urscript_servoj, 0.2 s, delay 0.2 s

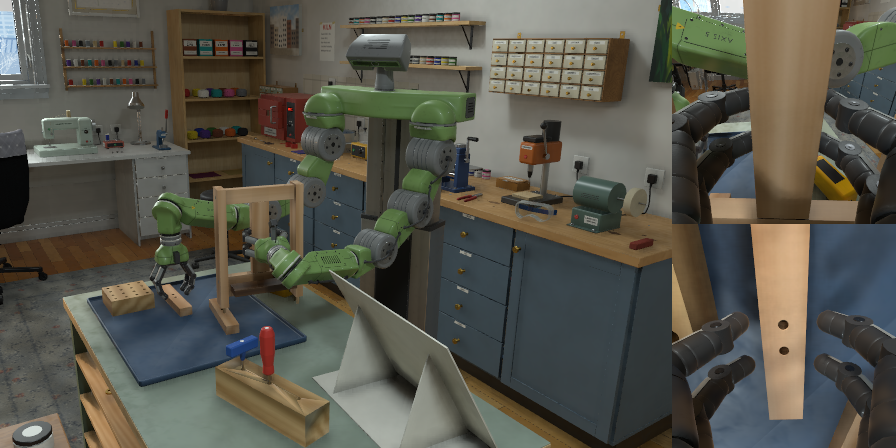R joints 18 24 40 42 130 134 -46, 594 -365 46, -1 0 -100, -93 36 0, 48, tips 19 -32 147, 18 32 146, -18 31 146, -18 -32 146. L joints -10 31 16 53 -139 141 136, 492 -111 236, -50 -87 3, -87 50 0, 42, tips 19 31 143, 18 -27 144, -18 -27 144, -18 31 145. Torso joints 683. Base. Camera 1688 1002 747, -78 -56 -28, -58 81 2
servoj([0.3134, 0.4130, 0.6954, 0.7355, 2.2727, 2.3378, -0.8091]) # right
rq_move(158) # right
set_thumb([0.019, -0.032, 0.147]) # right
set_index([0.018, 0.032, 0.146]) # right
set_middle([-0.018, 0.031, 0.146]) # right
set_ring([-0.018, -0.032, 0.146]) # right
servoj([-0.1674, 0.5388, 0.2759, 0.9238, -2.4338, 2.4633, 2.3702]) # left
rq_move(169) # left
set_thumb([0.019, 0.031, 0.143]) # left
set_index([0.018, -0.027, 0.144]) # left
set_middle([-0.018, -0.027, 0.144]) # left
set_ring([-0.018, 0.031, 0.145]) # left
set_torso([0.683])
set_base([0.000, 0.000, 0.0000])

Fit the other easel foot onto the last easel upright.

servoj([0.3133, 0.4179, 0.6343, 0.7526, 2.3218, 2.2645, -0.7604]) # right
set_ring([-0.018, -0.031, 0.146]) # right
servoj([-0.1673, 0.5362, 0.2792, 0.9266, -2.4305, 2.4633, 2.3793]) # left
rq_move(199) # left
set_thumb([0.018, -0.017, 0.117]) # left
set_index([0.017, 0.031, 0.102]) # left
set_middle([-0.019, 0.031, 0.101]) # left
set_ring([-0.019, -0.032, 0.101]) # left
set_base([0.000, 0.000, 0.0001])
